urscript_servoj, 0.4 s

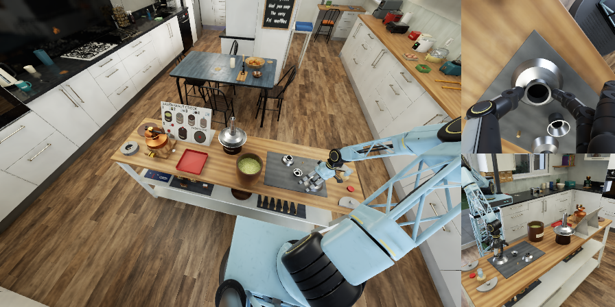R joints 46 57 28 110 -53 28 -109, 605 -231 57, -2 3 -100, -64 77 4, 51, tips 0 -39 176, 30 122 159, 0 35 178, -30 125 157. Torso joints 712. Base. Camera 12 220 995, 58 14 -80, 23 -97 0
servoj([0.8057, 0.9975, 0.4899, 1.9258, -0.9299, 0.4925, -1.9110])
rq_move(170)
set_thumb([0.000, -0.039, 0.176])
set_index([0.030, 0.122, 0.159])
set_middle([0.000, 0.035, 0.178])
set_ring([-0.030, 0.125, 0.157])
set_torso([0.712])
set_base([0.000, 0.000, 0.0000])

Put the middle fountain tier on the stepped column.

servoj([0.8092, 0.9910, 0.4945, 1.9289, -0.9263, 0.4966, -1.9141])
rq_move(205)
set_thumb([0.000, -0.019, 0.171])
set_index([0.030, 0.117, 0.164])
set_middle([0.000, 0.007, 0.170])
set_ring([-0.030, 0.118, 0.163])
set_base([0.000, 0.000, -0.0001])
